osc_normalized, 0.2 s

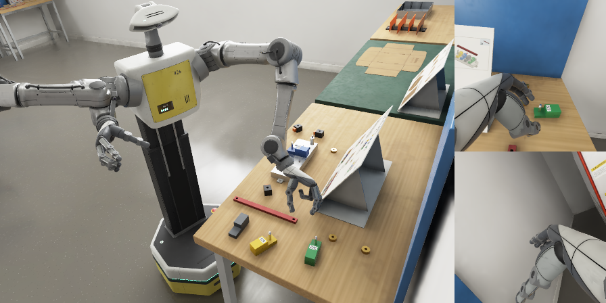R 529 -326 434, 85 42 -31, 48 -86 17, 104, tips 9 -10 133, 25 112 135, 7 113 135, -11 113 131. L 785 83 119, 40 -46 -79, -76 -65 0, 47, tips 13 -19 134, 26 -83 136, 7 -82 136, -11 -43 71. Base. Camera 1334 -508 935, -70 43 -57, 58 81 -11

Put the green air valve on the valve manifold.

[0.002, -0.001, -0.001, 0.000, 0.000, 0.000, -1.00, 0.000, 0.000, 0.000, 0.000, 0.000, 0.000, 0.000, 0.000, 0.000, 0.000, 0.000, 0.000, 0.254, -0.080, -0.066, -0.051, -0.036, -0.169, 0.08, 0.000, 0.000, 0.000, 0.000, 0.000, 0.000, 0.000, 0.000, 0.000, 0.000, 0.000, 0.000, 0.000, 0.000, 0.000]
